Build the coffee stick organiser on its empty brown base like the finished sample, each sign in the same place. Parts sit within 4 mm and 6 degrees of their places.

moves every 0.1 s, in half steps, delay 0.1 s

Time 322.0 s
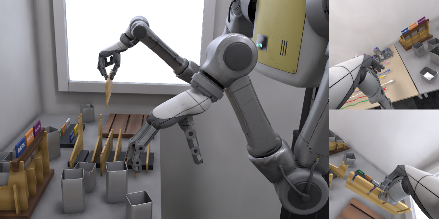C518 R446576589492600505400492496001t517541635i526557636m506559635r488546560e545575581 L506573401500600500597500525104t509510633i525388635m506387635r489387631e579592415

R520560578514498518500t501515495
R514574556512498514500t501515495
R510582530508500510500t501515495
R506574510t501515495
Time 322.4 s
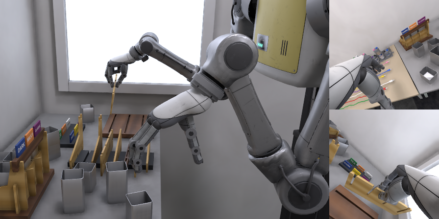C518 R448590605480597514402481494001t517541635i526557636m507559635r488546560e559578582 L506573401500600500597500525104t509510633i525388635m506387635r489387631e579592415

R504558500t501515495
R502534496t501515495
R502512496t501515495i497490496
Rt501515495
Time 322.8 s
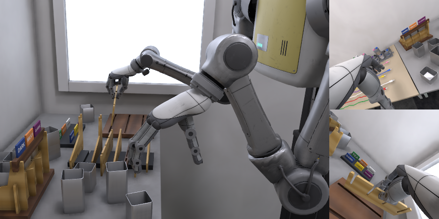C518 R449601605479597515402480494001t517541635i526557636m507559635r488546560e564581578 L506573401500600500597500525104t509510633i525388635m506387635r489387631e579592415

Rt501515495
Rt501515495
Rt501515495
Rt501515495e496504494
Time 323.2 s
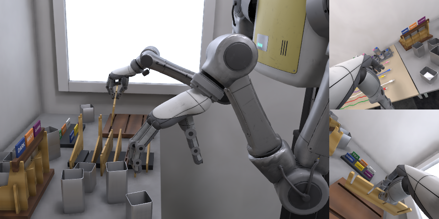C518 R449601605479597515402480494001t517541635i525557636m507559635r488546560e564581578 L506573401500600500597500525104t509510633i525388635m506387635r489387631e579592415

R502494496t501515495
Rt501515495
Rt501515495
Rt501515495
Rt501515495
R504500498500500502500t500515495
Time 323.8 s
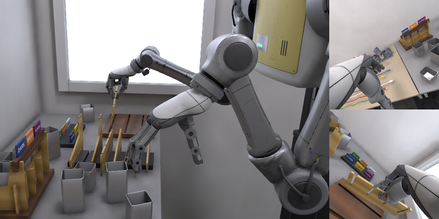C518 R449600605479597515402480494001t517541635i525557636m507559635r488546560e563581577 L506573401500600500597500525104t509510633i525388635m506387635r489387631e578592415

R508510498498504510500t500514495
R512518500498506514500t500514495
R508518498500504510500t500515495
R504514494t500515495
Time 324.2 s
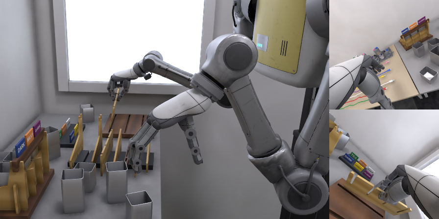C518 R450604605473595514404474497001t517540635i525557636m507559635r488546560e566583574 L506573401500600500597500525104t509510633i525388635m506387635r489387631e578592415

R502510492t500515495
R502506490t500515495
R504502488t500515495
R506500488500500498500t500515495
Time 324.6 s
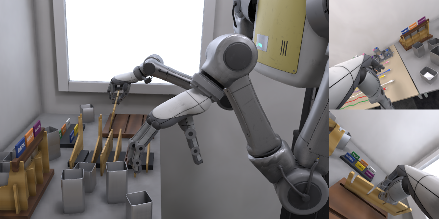C518 R450606603473595514404473497001t517540635i525557636m507559635r488546560e567584571 L506573401500600500597500525104t509510633i525388635m506387635r489387631e578592415

R498500488500502492500t500515495
R490498488500502486500t500515495
R486498490502502482500t500514495
R486498492500504482500t500514495
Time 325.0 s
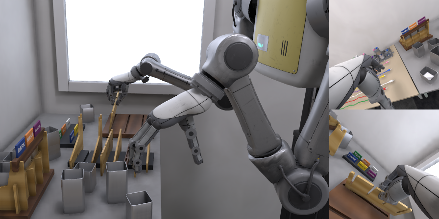C518 R449607601480597515402480498001t517540635i525557636m507558635r488546560e564585570 L506573401500600500597500525104t509510633i525388635m506387635r489387631e578592415

R486500496498504482500t500514495
R488504498496502482500t500515495
R494506498494500490500t500515495
R500506498492500498500t500514496
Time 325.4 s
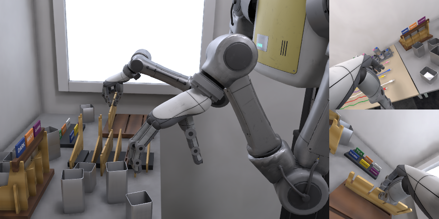C518 R446608600493599513400493500001t517540634i525557636m507558635r488546560e556583573 L506573401500600500597500525104t509510633i525388635m506387635r489387631e579592415

R502506502492500500500t500514496
R502508502492500500500t500515496
R502508504490500500500t500515495m500495498
R502508506490500500500t500515495
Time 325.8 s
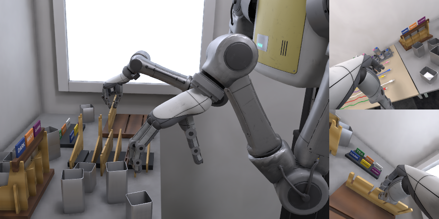C518 R446610601494600507400494501001t517540635i525557636m507558635r488546560e555582573 L506573401500600500597500525104t509510633i525388635m506387635r489387631e579592415

R502510508492500500500t500515495
R502508510492500502500t500514495
R502504504t500514495
Rt500515495
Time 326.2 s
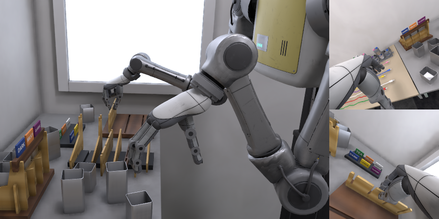C518 R446613603493600500400493501001t517540635i525557636m507558635r488546560e554581575 L506573401500600500597500525104t509510633i525388635m506387635r489387631e579592415

Rt500515495
R502498500t500515495
Rt500510497i499493497m500497498
Rt500503499i500498499m500499499
Rt500499500i500501500m500501500
hold
Ri499501500m500501500
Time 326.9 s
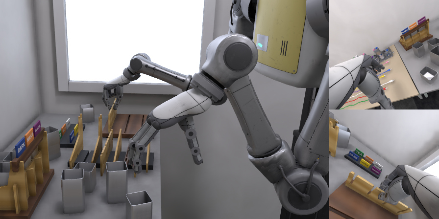C518 R446613603493600500400493501004t516539635i526558636m507559635r488546560e554581575 L506573401500600500597500525104t509510633i525388635m506387635r489387631e579592415

Rt500499500i499501500m500501500
Rt500497500i500503500m500503500
Rt499494499i500508499m500506500r500499504
Rt499496499r501497507
Rt500499500i500504500r501497507
R502494498t500501500r500499506
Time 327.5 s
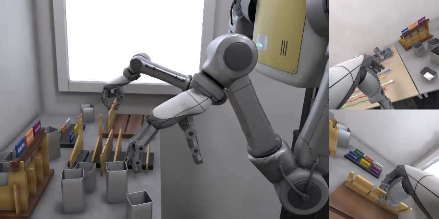C518 R446613603493600500400493501015t516534634i525565635m507565635r489545564e554581575 L506573401500600500597500525104t509510633i525388635m506387635r489387631e578592415

R502482498r500500504
R502466496r500500503
R504448488
R506434474500500498500i500501500r500500501e488496500
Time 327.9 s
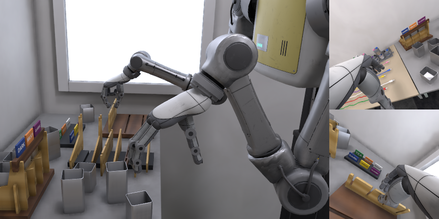C518 R446609603493600500400493501015t516535634i525566636m507566635r489543570e554581576 L506573401500600500597500525104t509510633i525388635m506387635r489387631e579592415

R508436446
R508446420
R510460404500498498500
R510472398498498496500
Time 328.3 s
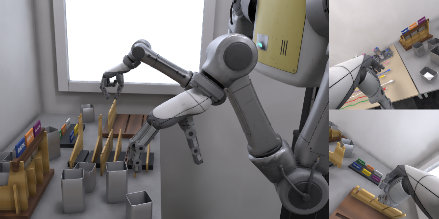C518 R447597592494600501400494501016t516535634i525567636m507566635r489543571e553581573 L506573401500600500597500525104t509510633i525388635m506387635r489387631e579592415

R510482398
R510488396
R512490396500498498500
R512490396500498496500
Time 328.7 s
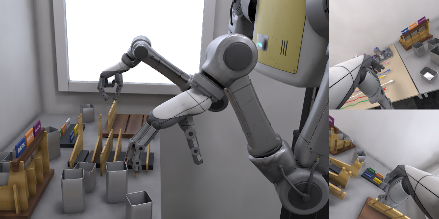C518 R449593570495600500400495501016t516535634i525567636m507566635r489543571e552586564 L506573401500600500597500525104t509510633i525388635m506387635r489387631e579592415

R512490396e484516442
R510492396
R510496396498498496500
R512502396e490506466
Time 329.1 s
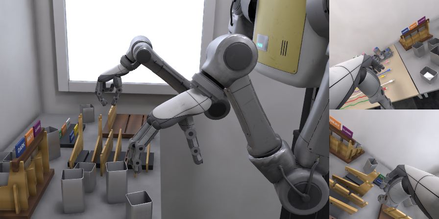C518 R452591547497600500400497500016t516535634i525567636m507566635r489543571e550589552 L506573400500600500597500525104t509510633i525388635m506387635r489387631e579592415

R512516400e502504480
R510532412500500498500e508502494
R508554436e518502506
R506568462e528504502
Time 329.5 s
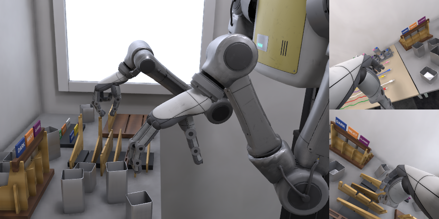C518 R454595525499600500400499500016t516535634i525567636m507566635r489543571e550590547 L506573400500600500597500525104t509510633i525388635m506387635r489387631e579592415

R504562484498498500500
R504546496
R502524500
R502506500
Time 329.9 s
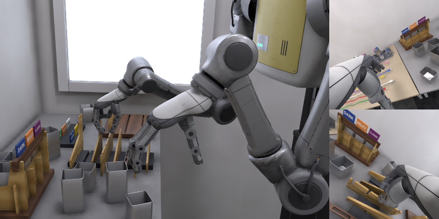C518 R455608520500600500400500499016t516535634i525567636m507566635r489543571e556591547 L506573400500600500597500525104t509510633i525388635m506387635r489387631e579592415

hold
hold
hold
hold
hold
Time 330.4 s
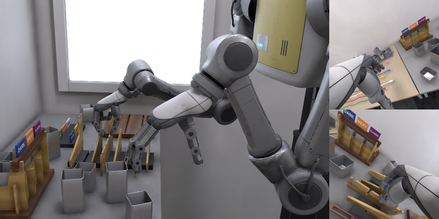C518 R455609520500600500400500499016t516535634i525567636m507566635r489543571e557591547 L506573400500600500597500525104t509510633i525388635m506387635r489387631e579592415

R502498502
hold
hold
R502502500
R502518500
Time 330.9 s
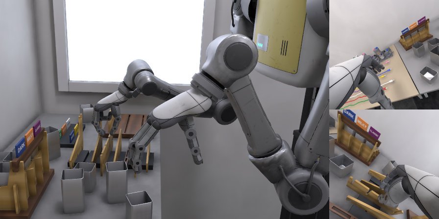C518 R455609520500600500400500499016t516535634i525567636m507566635r489543571e557591547 L506573400500600500597500525104t509510633i525388635m506387635r489387631e579592415

R500534500
R500538498
R502532498t500502500i500498500m500498500
R502520500t501505500i500495500m500495500
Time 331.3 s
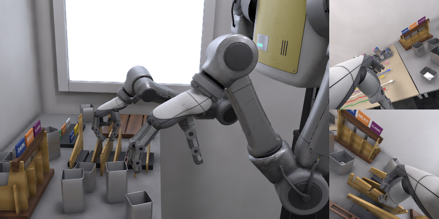C518 R455615520500600500400500499016t516535634i525567636m507566635r489543571e559592547 L506573400500600500597500525104t509510633i525388635m506387635r489387631e579592415

R502510500i500495500m500495500
Rt501505500i500494500m500494500
Rt501504500i500494500m500494500
R502498500t501504500i500494500m500497500
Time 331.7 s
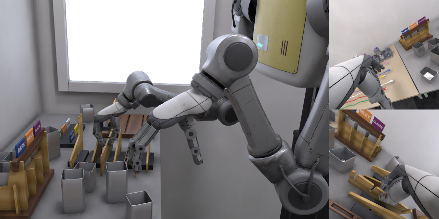C518 R455618520500600500400500499005t517540634i525562636m507561636r489543571e560592546 L506573400500600500597500525104t509510633i525388635m506387635r489387631e579592415

Rt500503499i500498499m499498499
Rt501509497i499497498m499496498r500500498
Rt502514494i499495497m499494496r500500497
Rt502515494i499494497m499493496r500500497
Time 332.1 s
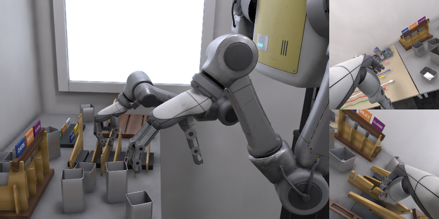C518 R455618520500600500400500499003t517540635i526559636m507559636r489543571e560592546 L506573400500600500597500525104t509510633i525388635m506387635r489387631e579592415

R502496500t501515495i498493497r500500497
R502486500t501514496r500500497
R502474500t501514496m500493497r500500497
R502456500t501514495i499493498r500501497
